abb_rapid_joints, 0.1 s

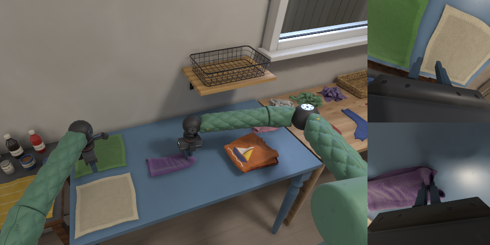R joints 87 23 -94 94 -92 80 -105, 790 60 798, 0 9 -100, -7 -99 -9, 8. L joints 91 62 -89 91 90 -92 -56, 821 500 892, 0 0 -100, -100 -9 0, 34. Torso joints 532. Base. Camera 24 387 1714, 72 -29 -64, -38 -93 -1
T_ROB_R: MoveAbsJ [87.5,22.9,-93.9,93.6,-91.6,80.1,-105.2], vmax, fine, tool0;
T_ROB_R: g_MoveTo 8.5;
T_ROB_L: MoveAbsJ [91.2,62.2,-88.7,91.0,90.0,-92.0,-56.2], vmax, fine, tool0;
T_ROB_L: g_MoveTo 34.4;
Set_torso [531.6];
Set_base [0.0,0.0,0.0];

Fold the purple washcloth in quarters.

T_ROB_R: MoveAbsJ [88.3,22.3,-94.1,93.3,-91.2,81.5,-104.8], vmax, fine, tool0;
T_ROB_R: g_MoveTo 7.6;
T_ROB_L: MoveAbsJ [91.3,62.3,-88.7,91.0,90.0,-92.0,-56.2], vmax, fine, tool0;
